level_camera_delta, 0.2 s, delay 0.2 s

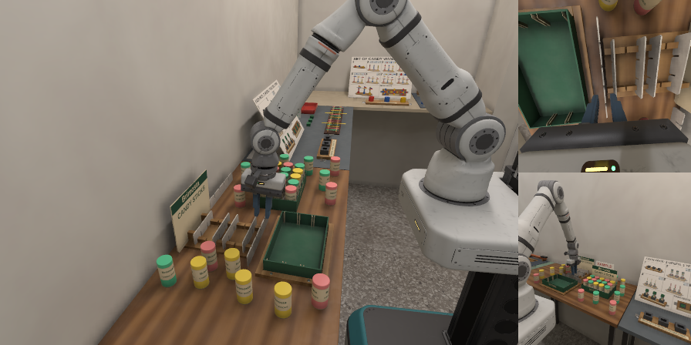R -9 494 725, -6 100 2, -96 -6 28, 20. Base. Camera 569, -2 45 89, 100 4 0

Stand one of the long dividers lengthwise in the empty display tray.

R496528480501499505500 B500500500
